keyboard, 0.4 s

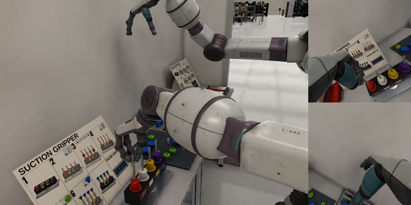R -70 88 1226, 0 100 0, -91 0 42, 119, tips 21 -14 152, 30 130 154, 6 130 155. L -90 455 677, 0 100 0, 91 -1 -41, 1, tips 21 -47 153, 34 -67 154, 9 -70 155. Base. Camera 670, -1 36 93, 100 4 0

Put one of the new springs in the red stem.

L> f23 x1
